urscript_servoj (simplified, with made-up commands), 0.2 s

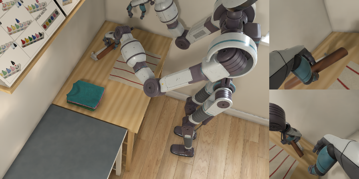R joints 35 13 8 123 16 -111 1, 621 -309 1096, 0 0 -100, 100 0 0, 56, tips 22 20 153, 30 96 155, 6 97 155. L joints 53 5 -48 82 19 -72 25, 755 -149 907, 1 -1 -100, -91 41 -1, 31, tips 21 -32 153, 29 -84 154, 6 -84 154. Torso joints 553. Base. Camera 303 1218 2302, 11 -59 -80, -97 -25 6
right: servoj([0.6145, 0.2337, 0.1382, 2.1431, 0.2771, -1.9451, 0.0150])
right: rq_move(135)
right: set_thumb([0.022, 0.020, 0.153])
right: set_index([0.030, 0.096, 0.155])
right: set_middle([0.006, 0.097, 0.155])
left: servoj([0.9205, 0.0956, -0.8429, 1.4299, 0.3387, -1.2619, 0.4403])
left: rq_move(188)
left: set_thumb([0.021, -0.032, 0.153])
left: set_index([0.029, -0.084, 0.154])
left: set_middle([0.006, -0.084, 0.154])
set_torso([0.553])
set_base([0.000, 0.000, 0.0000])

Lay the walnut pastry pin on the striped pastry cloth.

right: servoj([0.6141, 0.2341, 0.1374, 2.1440, 0.2760, -1.9453, 0.0150])
right: rq_move(136)
right: set_thumb([0.022, 0.020, 0.154])
left: servoj([0.8415, 0.1321, -0.8471, 1.5897, 0.2627, -1.3645, 0.5442])
left: rq_move(219)
left: set_thumb([0.025, -0.063, 0.143])
left: set_index([0.029, -0.062, 0.147])
left: set_middle([0.006, -0.074, 0.151])
set_base([0.000, 0.000, 0.0002])
